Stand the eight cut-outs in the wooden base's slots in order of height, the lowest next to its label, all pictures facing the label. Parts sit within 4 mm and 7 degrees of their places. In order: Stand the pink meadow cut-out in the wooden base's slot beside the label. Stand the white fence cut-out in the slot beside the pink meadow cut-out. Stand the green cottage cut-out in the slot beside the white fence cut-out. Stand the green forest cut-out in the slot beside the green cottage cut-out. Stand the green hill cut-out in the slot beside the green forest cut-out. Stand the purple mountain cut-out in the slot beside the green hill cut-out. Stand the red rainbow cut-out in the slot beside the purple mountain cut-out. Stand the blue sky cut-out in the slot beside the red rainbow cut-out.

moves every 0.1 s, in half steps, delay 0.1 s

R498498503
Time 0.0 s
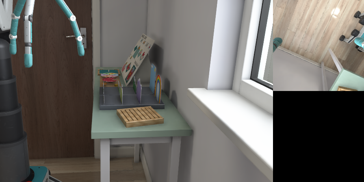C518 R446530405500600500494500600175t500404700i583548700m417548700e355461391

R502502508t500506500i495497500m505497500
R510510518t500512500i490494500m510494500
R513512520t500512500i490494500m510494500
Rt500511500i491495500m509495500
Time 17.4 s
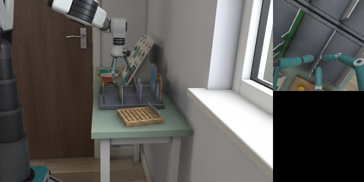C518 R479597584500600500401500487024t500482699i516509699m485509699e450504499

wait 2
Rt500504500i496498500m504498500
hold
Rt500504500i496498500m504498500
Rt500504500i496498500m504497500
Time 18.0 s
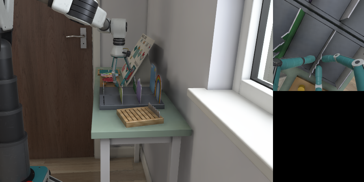C518 R479597584500600500401500487015t500486699i512507699m488507699e450504499

Ri496498500
Rt500504500i496497500m504497500
Rt500504500i496497500m504498500
Rt500504500i496497500m504498500
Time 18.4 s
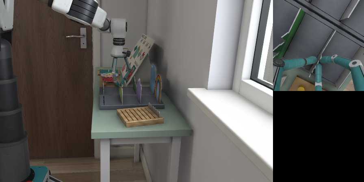C518 R479597584500600500401500487004t500491699i507504700m494504699e450504499

Rt500499500i496498500m504498500
Rt500501499i498499499m501499499
Rt500509497i489493495m511493495
Rt500518493i479488489m520488489
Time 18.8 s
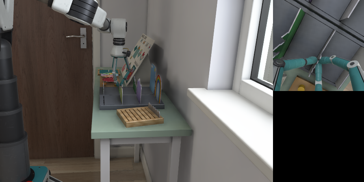C518 R479597584500600500401500487001t500491699i505503699m495503699e450504499

Rt500521491i474485486m526485486
hold
R497494501i475485486
R497486501
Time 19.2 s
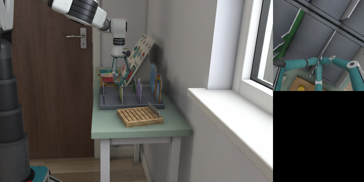C518 R479597584500600500401500487000t500494698i504503699m496503698e450504499

R499472502e507482497
R499460502e509476497
R499446502500506500500e512470493
R500432500500514500500
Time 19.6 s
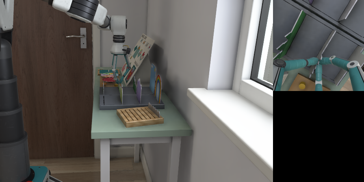C518 R479590584500600500401500488000t500494698i504503699m496503698e451501498

R502416494500530500500
R505398484500550500500
R513394468499570502500
R525402447497586501500
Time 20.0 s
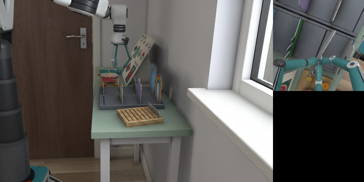C518 R481577581500600500401500512000t500494698i504503699m496503698e454495493

R533420426497594501500
R544438407498600499500e505474422
R551456392498602499500
R556470381498602499500
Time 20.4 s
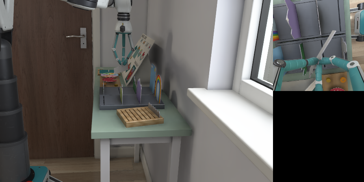C518 R488565567501600499422501563000t500494698i504503699m496503698e455490481

R558484373497602498500
R560494370497602498500
R561504366497604498500
R562510364497604498500
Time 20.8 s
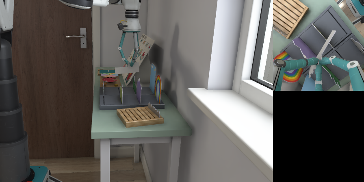C518 R498564545501600498470502595000t500494698i504503699m496503698e453491466

R564516365498602496500e477508425
R563524367496602495500e478508435
R558532373496602495500
R556538381497602493500
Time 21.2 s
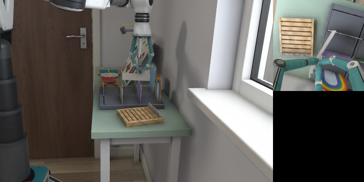C518 R509568523501600496528503596000t500494698i504503699m496503698e449492455

R551548392499602494500
R544558402500602493500
R533570424499596494500
R524578444499588494500e487538499
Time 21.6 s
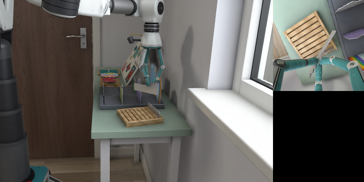C518 R517577506501600495576502565000t500494698i504503699m496503698e446498450

R515578467500570496500
R505570484500552496500
R500550496500532496500
R497528501499516497500
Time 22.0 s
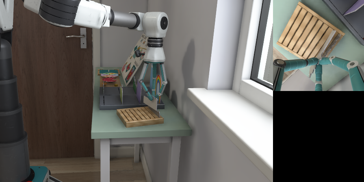C518 R519590501501600495594501535000t500494698i504503699m496503698e444503451

R499510502
hold
hold
hold
R495498504493502496500
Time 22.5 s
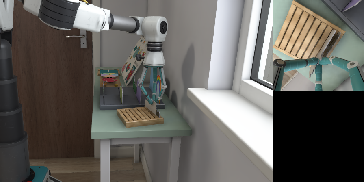C518 R519591501502600495594500533000t500494698i504503699m496503698e444504452

R494498506488502492500
R492498509484504487500
R492498509484504487500
R493498507488502490500
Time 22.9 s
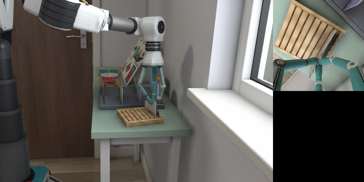C518 R519591502506599489595498531000t500494698i504503699m496503698e444505452

hold
R498498503497500498500
hold
hold
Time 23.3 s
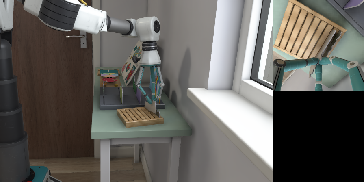C518 R519591502509598485595496531000t500494698i504503699m496503698e444505453

hold
R499496497509498504500
R502496494516496505500
R500498493516496505500
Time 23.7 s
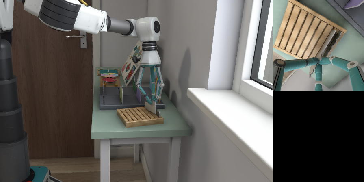C518 R519591502508599487595496531000t500494698i504503699m496503698e443505452

R499500497511498502500
R497504501
R499506502
R499510502
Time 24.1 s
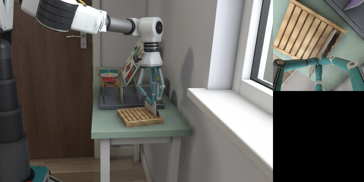C518 R519592501506600493595496532000t500494698i504503699m496503698e443506450

R498512503
R496510507
R495506511
R495506508504500500500
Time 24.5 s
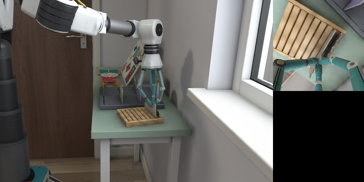C518 R519594502506600493595496532000t500494698i504503699m496503698e442507451

R497510501509500504500
R499512494514500504500
R500512493514500504500
R500510496
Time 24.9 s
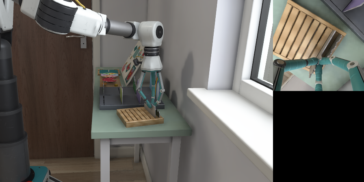C518 R519596502505600498595496532000t500494698i504503699m496503698e441508450

R499508497504500500500
hold
hold
hold
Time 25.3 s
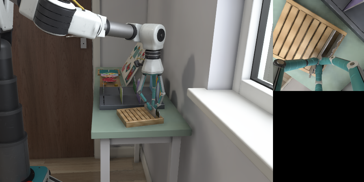C518 R519598502504600501595496532000t500494698i504503699m496503698e441508449

Rt500514494i481488490m519488490
Rt500505498i493496497m507496497
Rt500499500i501500500m499500500
Rt500499500i501501500m499501500
Rt500499500i501501500m499501500
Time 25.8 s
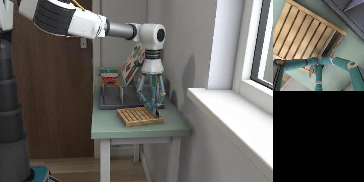C518 R519598502504600501595496532001t500492698i505504699m495504699e441508449

Rt500498500i501501500m498501500
Rt500494500i506503500m494503500
Rt500490501i509504500m491504500
Rt500493501
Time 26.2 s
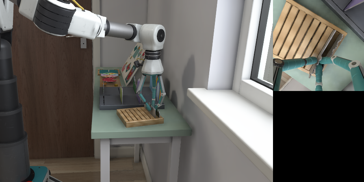C518 R519598502504600501595496532015t500485698i511507699m489507699e441508449

hold
R496492502i502501500
R496476502e503484492
R497454501500496500500
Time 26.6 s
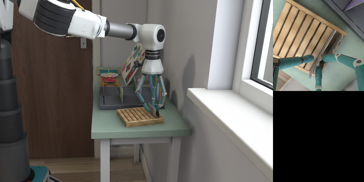C518 R519597502504600501595496532023t500482699i516509699m485509699e441508449

R498436503498484499500
R494424506498470499500
R485420516498448499500
R473418530497426501500
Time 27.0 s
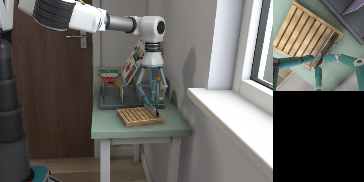C518 R518588502505600501591495542023t500482699i516509699m485509699e442502446

R456428550496410500500
R442440567496402500500e509468497
R428458585494398501500e512476508
R419470595494398501500e515480517
